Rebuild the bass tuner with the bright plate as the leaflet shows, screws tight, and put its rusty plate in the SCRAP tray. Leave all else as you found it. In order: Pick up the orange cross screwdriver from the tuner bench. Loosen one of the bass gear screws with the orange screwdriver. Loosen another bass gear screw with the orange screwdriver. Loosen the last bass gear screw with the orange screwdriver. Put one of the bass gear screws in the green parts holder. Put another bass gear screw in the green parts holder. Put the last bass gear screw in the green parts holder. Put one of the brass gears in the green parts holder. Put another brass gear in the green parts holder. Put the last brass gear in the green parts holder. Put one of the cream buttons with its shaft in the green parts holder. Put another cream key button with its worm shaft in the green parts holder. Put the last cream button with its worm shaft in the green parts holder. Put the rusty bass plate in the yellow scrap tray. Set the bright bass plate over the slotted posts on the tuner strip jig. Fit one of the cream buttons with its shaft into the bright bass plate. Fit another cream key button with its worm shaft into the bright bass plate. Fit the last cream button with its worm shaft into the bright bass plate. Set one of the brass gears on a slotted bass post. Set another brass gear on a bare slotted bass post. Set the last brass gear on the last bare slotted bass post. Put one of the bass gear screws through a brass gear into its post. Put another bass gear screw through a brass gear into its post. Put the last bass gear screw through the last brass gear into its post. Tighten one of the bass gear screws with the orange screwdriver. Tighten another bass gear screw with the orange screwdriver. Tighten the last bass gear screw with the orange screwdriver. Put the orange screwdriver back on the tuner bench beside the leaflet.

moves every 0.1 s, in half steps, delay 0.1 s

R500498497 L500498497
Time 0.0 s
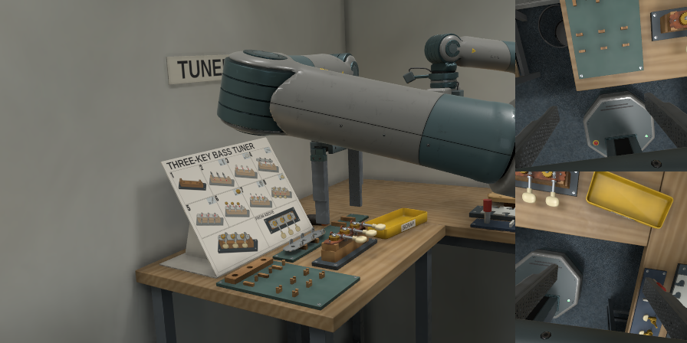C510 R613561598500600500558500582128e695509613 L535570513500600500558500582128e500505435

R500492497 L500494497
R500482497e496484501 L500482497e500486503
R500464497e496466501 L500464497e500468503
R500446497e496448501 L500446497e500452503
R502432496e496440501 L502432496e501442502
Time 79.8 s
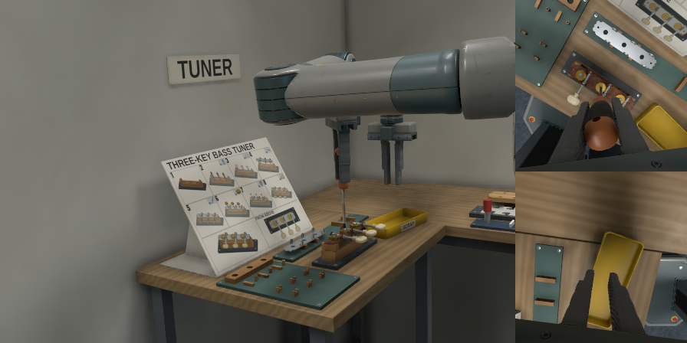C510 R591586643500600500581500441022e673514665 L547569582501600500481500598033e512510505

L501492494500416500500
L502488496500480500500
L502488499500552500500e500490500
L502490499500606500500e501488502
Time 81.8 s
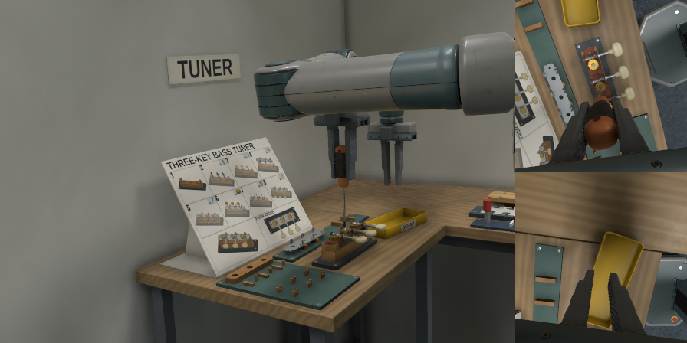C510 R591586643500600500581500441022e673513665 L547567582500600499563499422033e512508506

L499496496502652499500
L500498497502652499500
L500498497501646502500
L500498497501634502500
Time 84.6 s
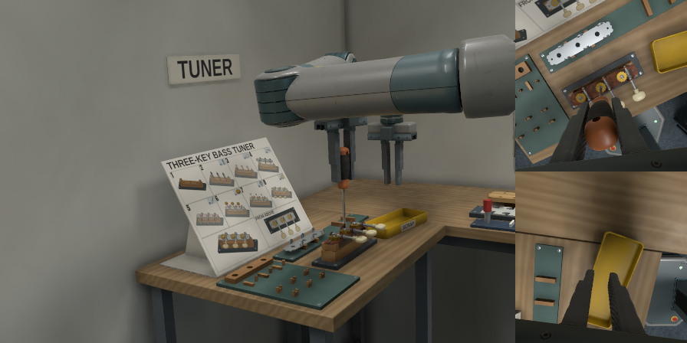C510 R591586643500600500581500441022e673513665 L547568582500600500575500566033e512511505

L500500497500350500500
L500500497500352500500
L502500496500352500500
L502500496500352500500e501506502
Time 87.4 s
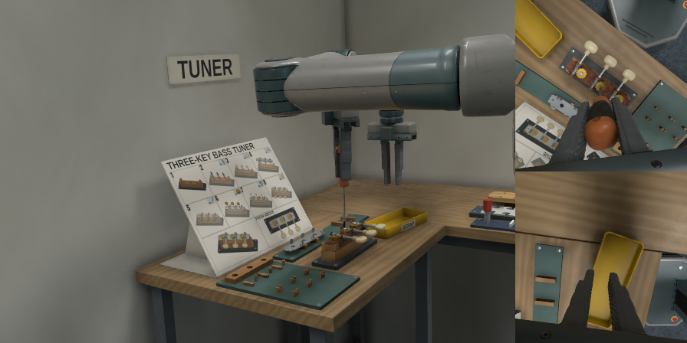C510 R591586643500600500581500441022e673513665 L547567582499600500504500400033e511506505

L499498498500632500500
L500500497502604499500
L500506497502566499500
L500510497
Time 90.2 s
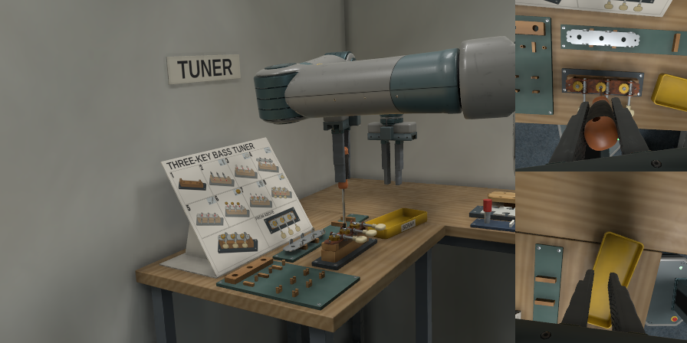C510 R591586643500600500581500441022e673513665 L547568582500600500531500595033e512510505

L502500496500352500500
L502500496500352500500
L500498497502374499500
L500492497502416499500
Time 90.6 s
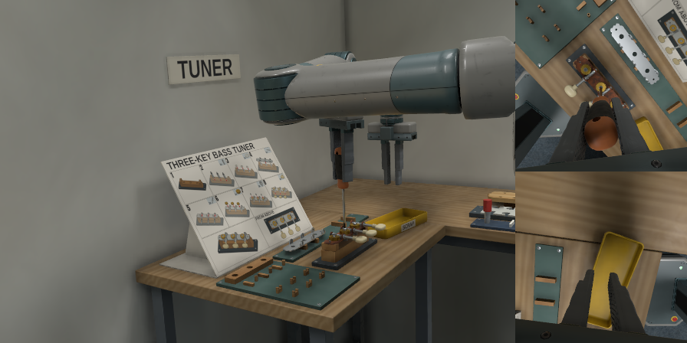C510 R591586643500600500581500441022e673513665 L547568582500600500452500588033e512510505

L502488496502480499500
L502488496500552500500
L502490496500606500500e501490502
Re496504501 L500494497500638500500e505488507
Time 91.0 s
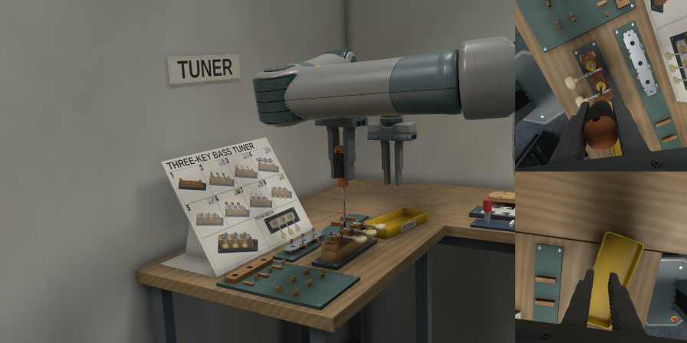C510 R591586643500600500581500441022e673513665 L547567582501600500445500583033e511510505

L502496499500648500500
L502498496500650500500
L502496496500652500500
L502496496500652500500
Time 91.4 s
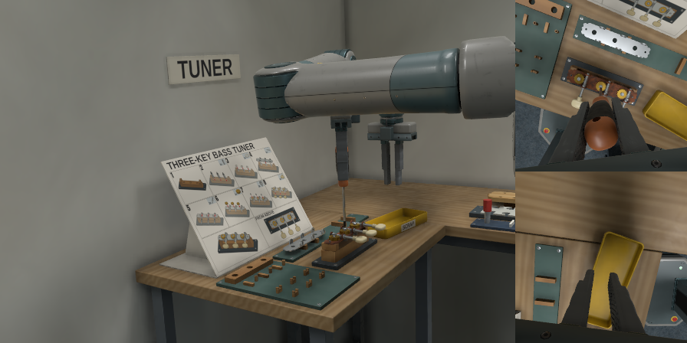C510 R591586643500600500581500441022e673513665 L547567582501600500523500597033e512509505

L502498496500652500500e502496503
L502498496500652500500
L500498497500652500500
L502500496500652500500
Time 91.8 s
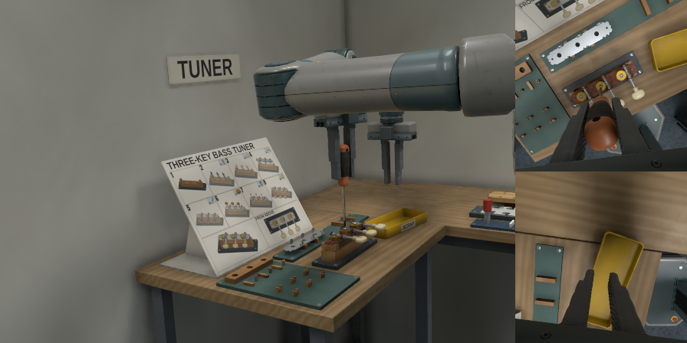C510 R591586643500600500581500441022e673512665 L547567582500600499588500547033e512508505

L500498497500652500500
L500498497500652500500
L500496497500652500500
L502496496500652500500e499494498
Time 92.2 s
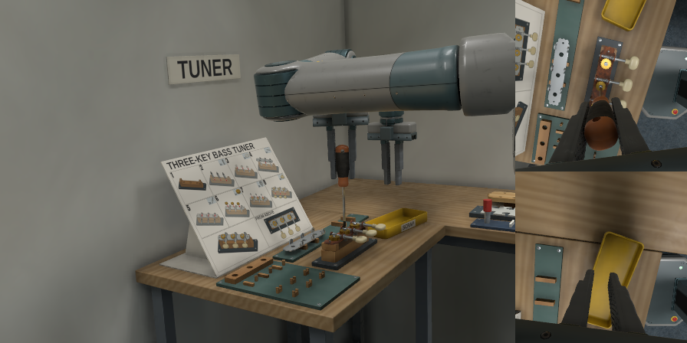C510 R591586643500600500581500441022e673512665 L547567582500600499594500465033e512508506

L502498496502652499500
L499498496502654499500
L499498496502654499500
L499496496501652502500e499494498
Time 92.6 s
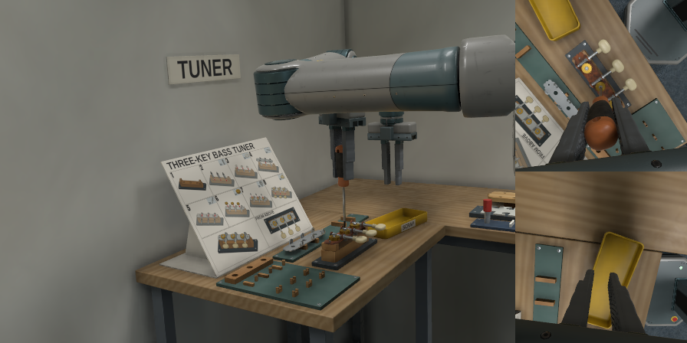C510 R591586643500600500581500441022e673513665 L547567582500600499535500406033e512508505

L500498497501652502500
L500496497501646502500
L500498497500632500500
L500502497500604500500
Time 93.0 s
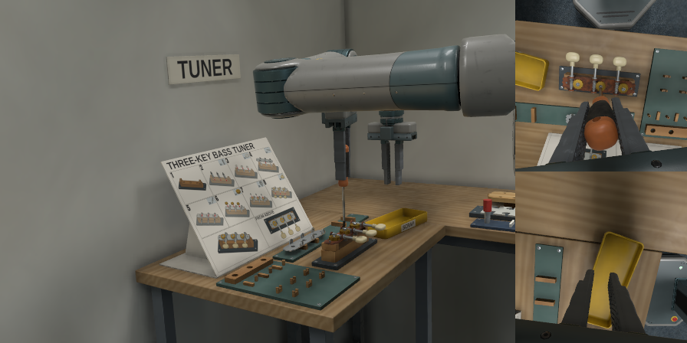C510 R591586643500600500581500441022e673513665 L547567582499600500454500411033e511507505

L500508497500564500500
L500510497
L500508497
hold
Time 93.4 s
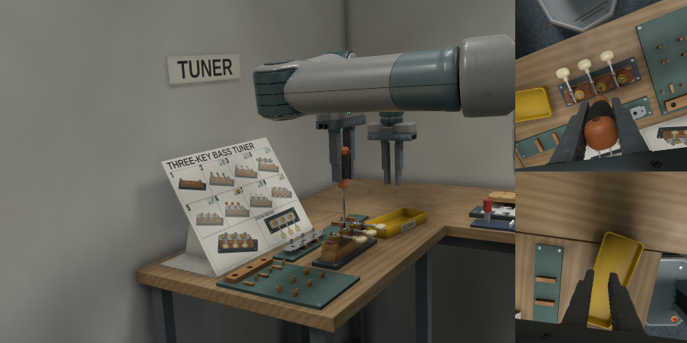C510 R591586643500600500581500441022e673513665 L547568582499600500425500434033e511508505

hold
L500502497500456500500
L500500497500410500500e501502502
L500500497500370500500
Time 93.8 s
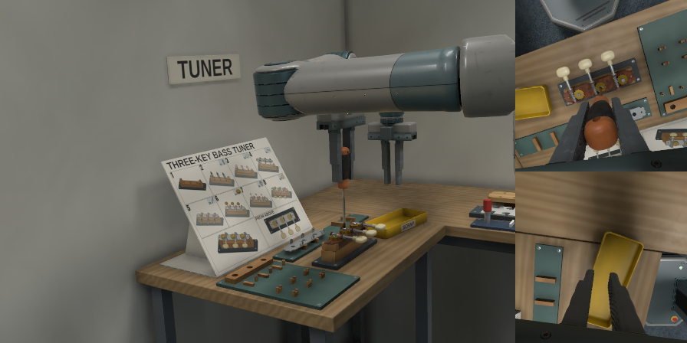C510 R591586643500600500581500441022e673513665 L547568582499600500432500427033e511508505

L500500497500356500500
L502500496500352500500
L502500496501350502500e501504502
L502500496501348502500
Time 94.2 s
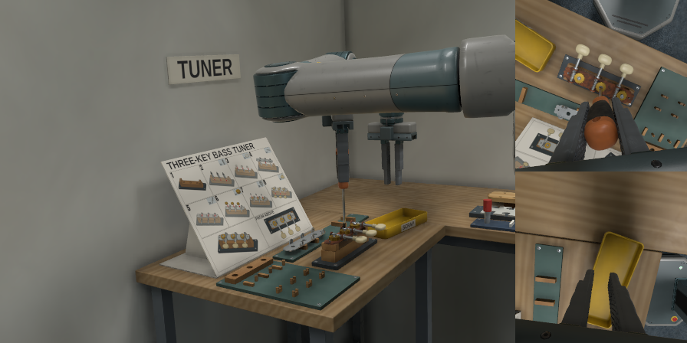C510 R591586643500600500581500441022e673513665 L547568582500600500503500400033e512509505

L500500497500346500500
L500500497500344500500e502506503
L500500497500344500500
L500500497500344500500
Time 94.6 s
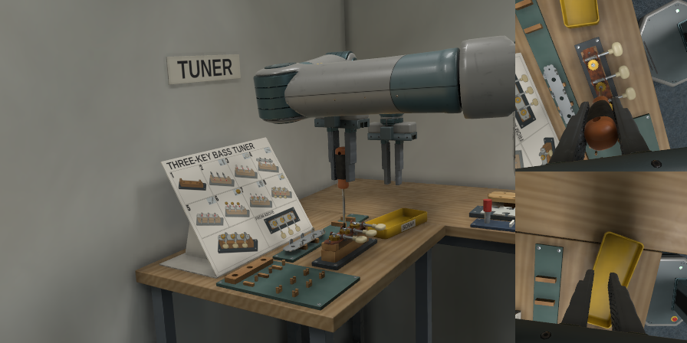C510 R591586643500600500581500441022e673513665 L547568582500600500577500436033e512509505

L500500497500344500500e502506503
L500500497500344500500
L500500497500344500500
L500500497500344500500e502506503
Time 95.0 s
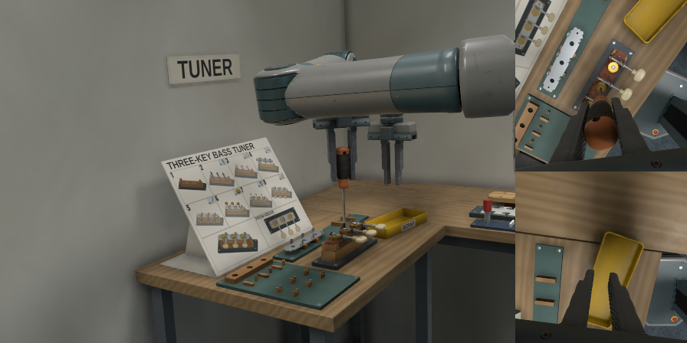C510 R591586643500600500581500441022e673513665 L547568582500600500599500517033e512510505

L500500497500344500500
L500500497500346500500
L500500497500348500500e501508502
L500500497500350500500
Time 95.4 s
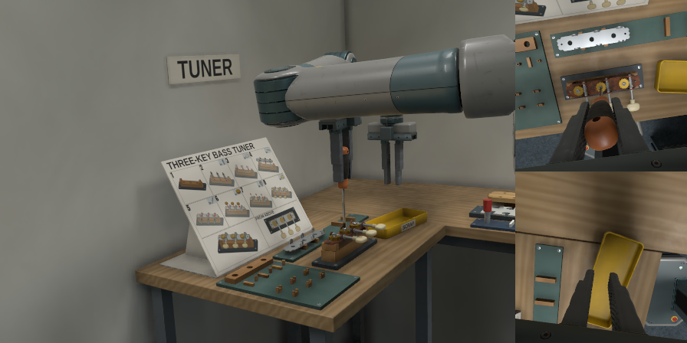C510 R591586643500600500581500441022e673512665 L547568582500600500551500586033e512511505

L500500497500352500500
L500500497500352500500e501506502
L502500496500352500500
L502498496500374500500
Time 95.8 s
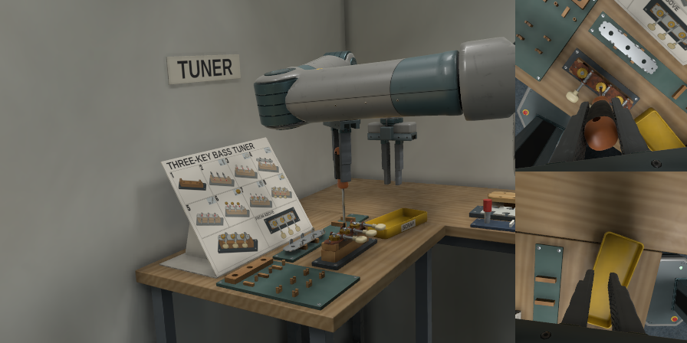C510 R591586643500600500581500441022e673513665 L547568582500600500471500596033e512512505

L502492496500416500500
L500488497500480500500
L500488497500552500500
L503490498500606500500
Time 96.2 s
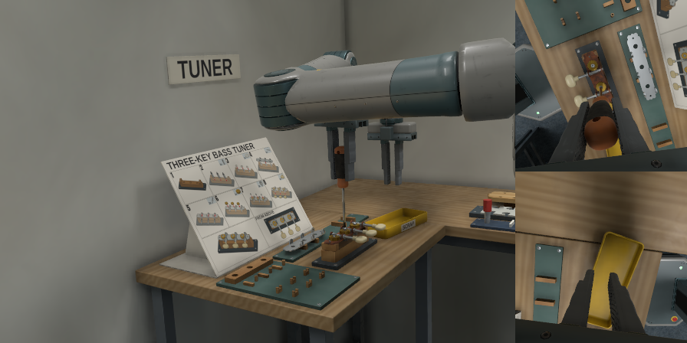C510 R591586643500600500581500441022e673513665 L547567582500600500435500576033e512512505

L503494498500638500500e500492500
L503496498500648500500
L500498497500652500500
L500498497500652500500
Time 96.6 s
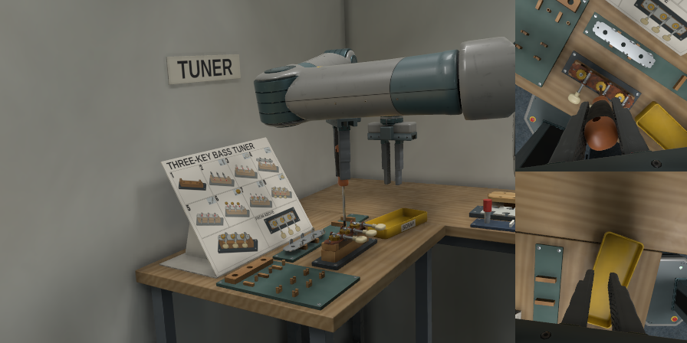C510 R591586643500600500581500441022e673513665 L547567582500600500502500600033e512511505

L502498496500652500500
L502498496500652500500e500494500
L502498496500652500500
L502498496500652500500
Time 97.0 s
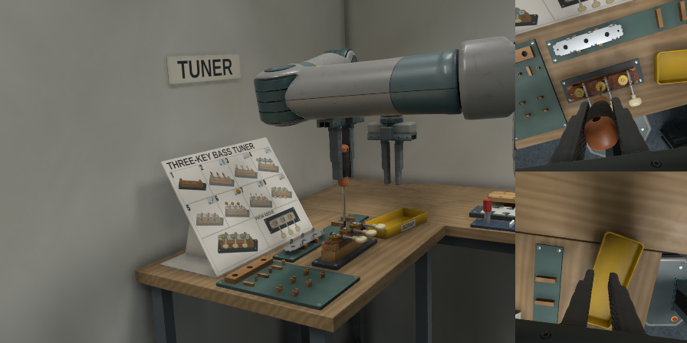C510 R591586643500600500581500441022e673513665 L547567582500600499577500564033e512510506

L499498496500652500500
L499498496500652500500
L499496496500652500500e500494500
L502496496500652500500
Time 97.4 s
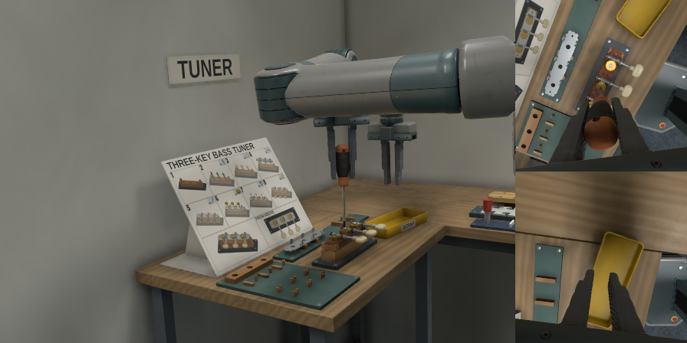C510 R591586643500600500581500441022e673513665 L547567582500600499599500485033e512510505

L502496496500652500500
L502498496500652500500
L500498497501652502500
L500498497501652502500e499496498
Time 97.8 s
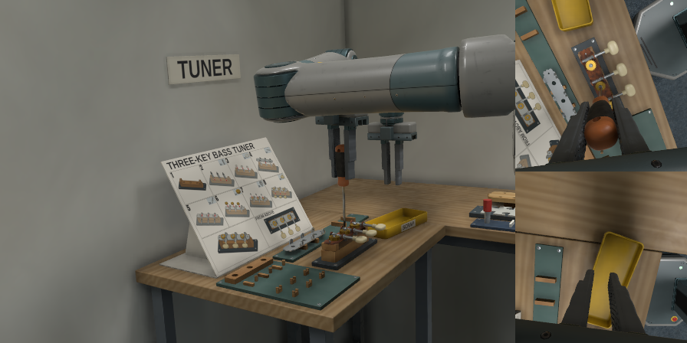C510 R591586643500600500581500441022e673513665 L547567582500600499554499416033e512509505

L500498497500652500500
L499498498500652500500
L499496498500646500500
L500496497502634499500
